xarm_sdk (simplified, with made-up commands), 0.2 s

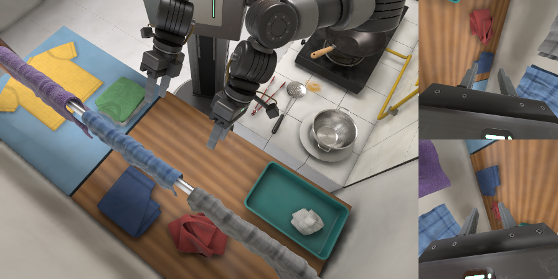R 514 -2 1171, 53 -23 -82, -75 32 -58, 45. L 606 187 1170, 52 -23 -82, 75 -33 57, 45. Base. Camera 841 224 1751, -37 -9 -93, -22 98 -1
right.set_servo_cartesian([514.3, -1.9, 1171.0, -144.8, 0.1, -113.2])
right.set_gripper_position(345)
left.set_servo_cartesian([605.6, 186.8, 1170.4, 145.1, 0.0, 66.4])
left.set_gripper_position(351)
base.move(0.0, 0.0, 0.0)

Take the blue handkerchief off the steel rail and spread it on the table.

right.set_servo_cartesian([514.5, -1.8, 1193.4, -144.8, 0.1, -113.2])
left.set_servo_cartesian([605.9, 187.1, 1192.9, 145.1, 0.0, 66.5])
base.move(-0.2, 0.0, 0.0)
